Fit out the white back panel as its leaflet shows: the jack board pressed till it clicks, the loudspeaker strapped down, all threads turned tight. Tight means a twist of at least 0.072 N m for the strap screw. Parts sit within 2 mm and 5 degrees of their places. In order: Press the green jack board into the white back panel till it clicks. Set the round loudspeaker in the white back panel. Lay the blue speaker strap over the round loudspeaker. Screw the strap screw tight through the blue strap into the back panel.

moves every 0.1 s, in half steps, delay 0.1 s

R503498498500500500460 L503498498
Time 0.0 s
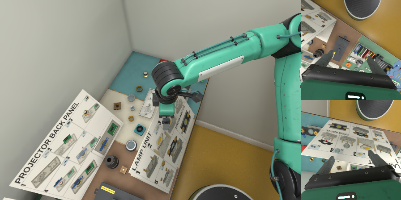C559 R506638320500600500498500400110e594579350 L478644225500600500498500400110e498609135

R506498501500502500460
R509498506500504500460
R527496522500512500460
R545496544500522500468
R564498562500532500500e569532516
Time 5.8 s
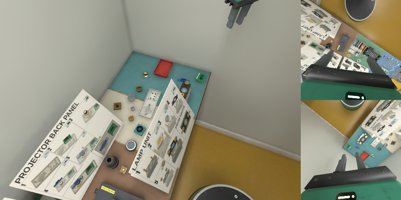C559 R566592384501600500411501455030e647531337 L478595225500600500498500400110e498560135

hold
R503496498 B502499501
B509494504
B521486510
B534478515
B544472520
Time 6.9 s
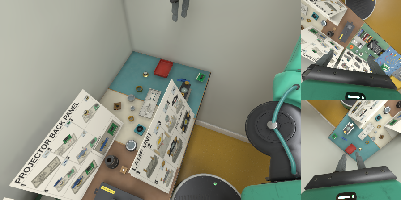C559 R516592398501600500416501446030e605531358 L444596232500600500508500400110e476560143

B523485511
B510493505
hold
hold
hold
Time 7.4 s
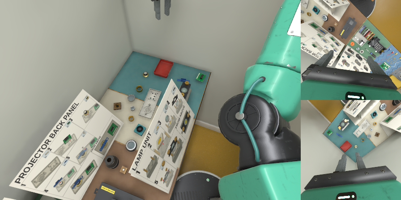C559 R505591401500600500417500444030e591531363 L437595232500600500510500401110e468560145

hold
hold
hold
hold
hold
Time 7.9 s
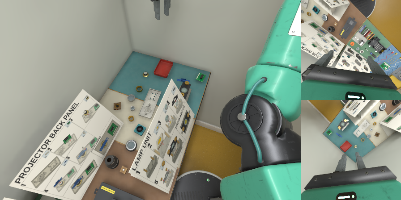C559 R504592401500600500417500444030e590531364 L436595232500600500510500401110e468560146

hold
hold
R504506499500502500500
R511516502500506500500
R528540504500512500500
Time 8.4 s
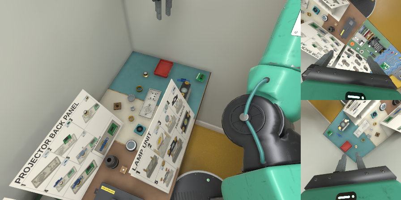C559 R505592401500600500416500445030e590531364 L437595232500600500510500401110e468560146

R546566505500520500500
R562588509500528500500
R568602511501532502500
R570608513500534500500
R570610513500534500500
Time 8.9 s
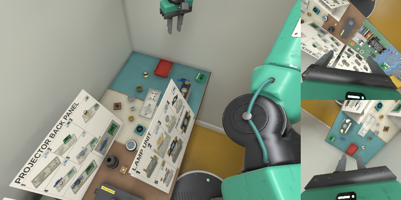C559 R518614403500600500406500465030e597534362 L437595232500600500510500401110e468560145

R570610513502534499500
R571608512502534499500
R571608512500534500500
R572608513501534502500
R571608514501534502500
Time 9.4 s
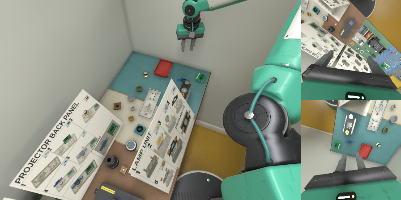C559 R536644408500600499400500496030e601539362 L437595232500600500510500401110e468560146

R570608513502534499500
R570608513502534499500
R570608513500534500500e494550525
R570608513500534500500e494556525
R567606512503534500500e491558524
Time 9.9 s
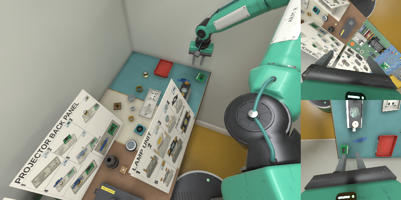C559 R554673412500600499404500527030e600548367 L437595232500600500510500401110e468560146

R561594512502530499500e491558522
R553578510502526499500
R535550506500516500500
R521524502500508500500
R509506498
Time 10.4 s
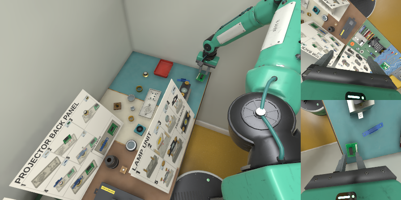C559 R566694415500600499412500548030e599562372 L437595232500600500510500401110e468560145

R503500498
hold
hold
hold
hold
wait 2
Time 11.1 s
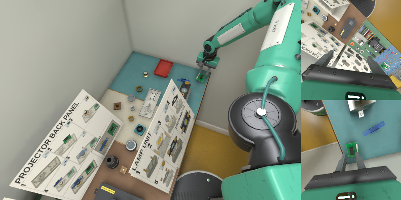C559 R567695415500600499412500548030e599563372 L437595232500600500510500401110e468560146

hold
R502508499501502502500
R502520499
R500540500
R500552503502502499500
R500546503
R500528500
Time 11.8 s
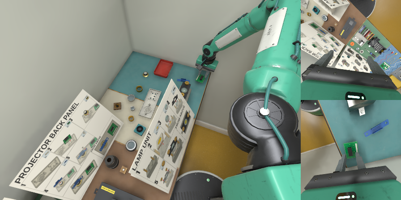C559 R566703415500600500413500549030e596569375 L437595232500600500510500401110e468560146

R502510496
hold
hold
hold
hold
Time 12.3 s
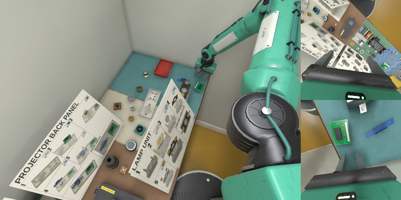C559 R566707415500600500413500550030e594572376 L437595232500600500510500401110e468560145

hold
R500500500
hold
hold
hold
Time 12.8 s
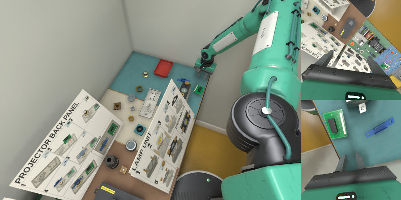C559 R566707415500600500413500550030e594572376 L437595232500600500510500401110e468560145

R502486499
R500472497
R501454492
R498444481
R492456453
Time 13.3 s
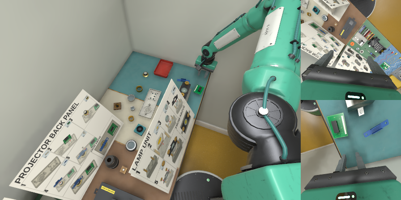C559 R566700414500600501413500550030e595568375 L437595232500600500510500401110e468560145

R485476426
R478492407
R475498406
R484502429e463482510
R492504459498500501500e482496506
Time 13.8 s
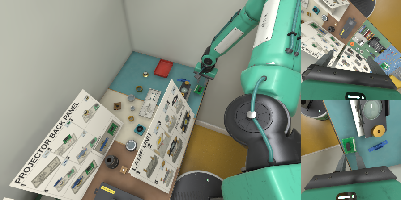C559 R560696395500600501413500550030e588554375 L437595232500600500510500401110e468560146

R500502483e492502503
hold
hold
hold
hold
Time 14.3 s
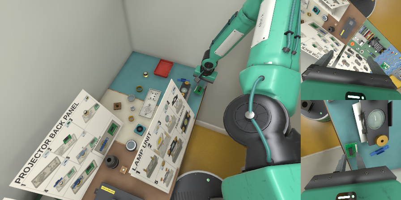C559 R560696392500600500413500550030e585553376 L437595232500600500510500401110e468560146

hold
hold
R503506498
R503516498500498500500
R502534499
R502546499
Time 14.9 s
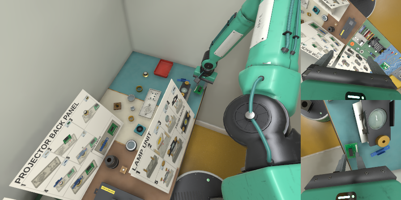C559 R560698392500600500413500549030e584555377 L437595232500600500510500401110e468560146

R500542497
R500526497
hold
hold
hold
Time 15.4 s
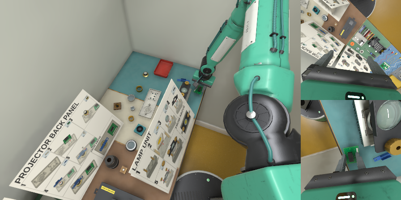C559 R560706392500600500413500549030e578561380 L437595232500600500510500401110e468560146

hold
R503504498499500498470
hold
hold
hold
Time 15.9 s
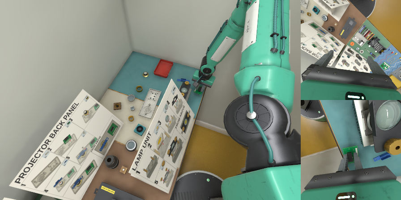C559 R560706392500600500413500549013e578561380 L437595232500600500510500401110e468560146

hold
R503500498
R503488498
R503458498
R500426497501498502500
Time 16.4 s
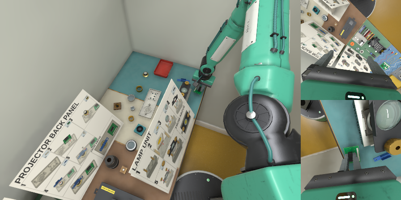C559 R560705392500600500413500549013e579560380 L437595232500600500510500401110e468560146

R494400495501488502500e568434457
R482392493500474500500
R464404492498450501500
R446426491498426501500
R431456492498408501500
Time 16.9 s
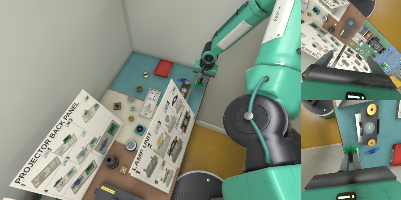C559 R556682391500600500405500531013e592544370 L437595232500600500510500401110e468560145

R426480491499400498500
R424494489500398500500e476524521
R426498488500400500500e472528523
R428498487500400500500e468528524
R428498487500398500500e464528525
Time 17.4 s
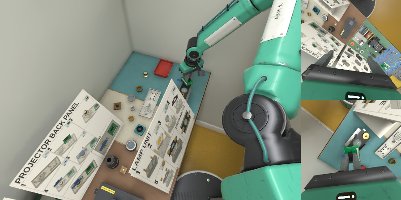C559 R537676389500600500416500446013e589546372 L437595232500600500510500401110e468560146

R426498488500398503500e462528523
R426498491498400501500e462530523
R427498490500400500500e460532523
R427500490501398502500e458532521
R426506488501398502500e451534522
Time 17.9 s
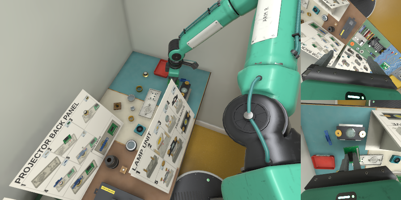C559 R517676386500600500492500400013e580553378 L437595232500600500510500401110e468560145

R426516488500398500500e442542523
R427540490500400500500e426552525
R429562488500402500500e418560524
R437574490501410502500
R447572490501424502500
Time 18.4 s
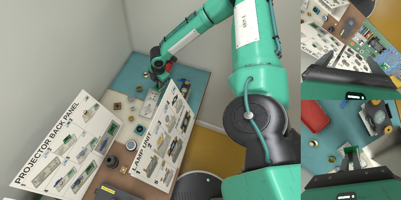C559 R497685384500600500574499433013e563564384 L437595232500600500510500401110e468560145

R467550492501450502500
R485524496501474502500
R497506500
hold
R503498498500500500500
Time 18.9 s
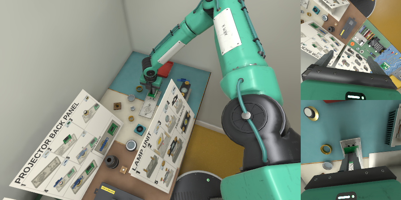C559 R489696383500600500595500467013e552573385 L437595232500600500510500401110e468560145

hold
hold
hold
hold
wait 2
R500504500497500500500
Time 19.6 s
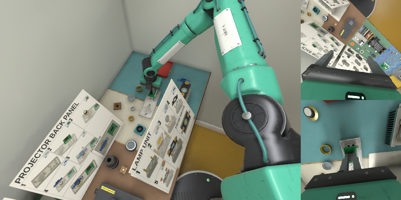C559 R489696383500600500595500467013e552573385 L437595232500600500510500401110e468560145

R500512503496500501500
R500520503
R502522499
R502520496
R502514499
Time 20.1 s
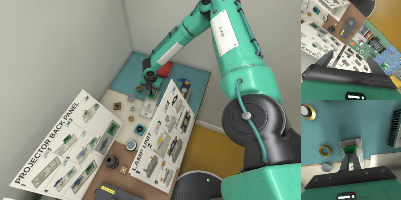C559 R488700383500600498595500467013e549575385 L437595232500600500510500401110e468560145

R503510500
R503508498
R502508496
R502508499
R502508499
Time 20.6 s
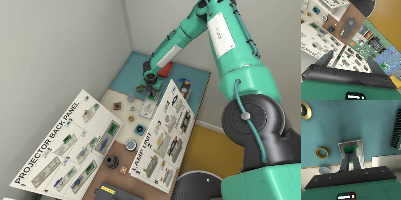C559 R488704383499600498595500467013e547577385 L437595232500600500510500401110e468560145

R502508499
R502512499
R502516499
R502518499
R502520499
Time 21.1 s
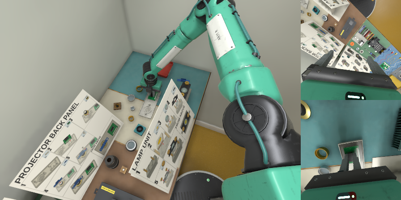C559 R488705383499600499595500467013e546577385 L437595232500600500510500401110e468560146

R502522499
hold
R502516499
R502510499
R502504499
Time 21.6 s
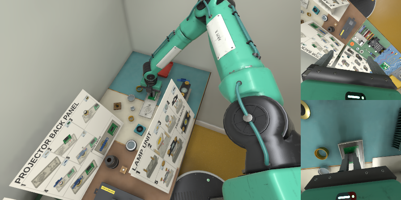C559 R488705383499600498594500467013e546578385 L437595232500600500510500401110e468560146

R502500499
hold
hold
hold
R503496498
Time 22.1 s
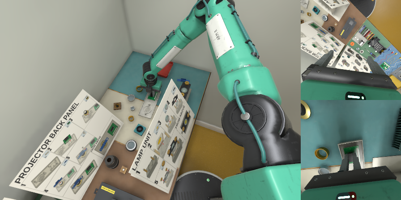C559 R488705383499600498595500467013e546577385 L437595232500600500510500401110e468560146

hold
hold
hold
R502496499500500500510
R502498499500500500507
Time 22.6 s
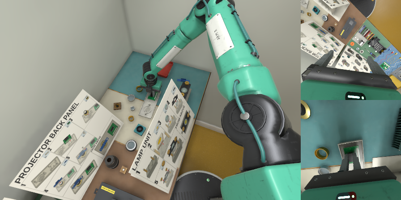C559 R488705383499600498595500468013e546577385 L437595232500600500510500401110e468560145

hold
hold
R503496498
R503490498
R502474499
R500450503498502501500
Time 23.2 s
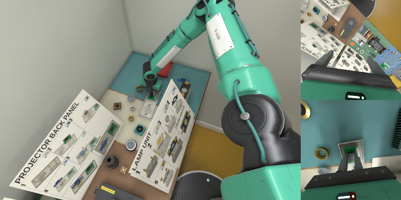C559 R488705383500600498595500468020e547577385 L437595232500600500510500401110e468560145

R497434512
R492432533500506500500
R484444559502510499519
R478468587502512499500
R472488606503514500500
